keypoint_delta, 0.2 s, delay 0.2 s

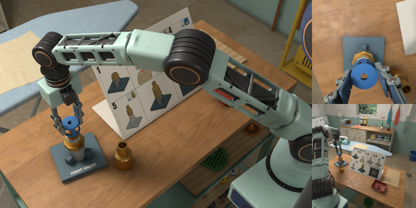R -246 911 724, 0 100 1, 75 -1 66, 47. Base. Camera 1097, 0 75 66, 100 -1 0

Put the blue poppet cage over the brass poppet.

R500509499506500507492501494 B500500500
